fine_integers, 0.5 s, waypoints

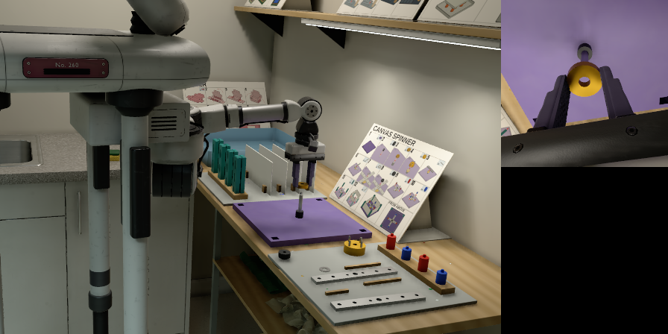R 744 245 132, 0 -1 -100, -100 9 0, 34. Base. Camera -192 -1187 644, 45 85 -27, 89 -45 6
74361,24512,13189,21162,-23154,52,3447,0,0,0

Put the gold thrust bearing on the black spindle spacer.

74363,24454,10131,21199,-23199,-50,2454,7,20,0
